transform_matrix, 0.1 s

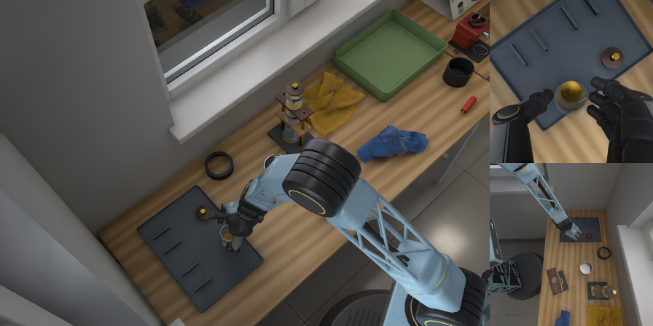R 682 -54 90, 31 15 -94, 43 -90 0, 65, tips 0 -45 176, 30 43 178, 0 43 178, -30 43 178. Camera 340 422 1564, 24 -43 -87, -91 -41 -5
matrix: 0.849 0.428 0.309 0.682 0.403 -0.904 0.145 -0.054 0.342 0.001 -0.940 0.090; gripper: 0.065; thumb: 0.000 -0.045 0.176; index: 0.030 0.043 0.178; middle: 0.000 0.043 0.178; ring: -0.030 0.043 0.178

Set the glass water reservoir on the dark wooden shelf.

matrix: 0.848 0.429 0.311 0.682 0.403 -0.904 0.146 -0.054 0.343 0.001 -0.939 0.085; gripper: 0.057; thumb: 0.000 -0.041 0.176; index: 0.030 0.038 0.178; middle: 0.000 0.038 0.178; ring: -0.030 0.038 0.178
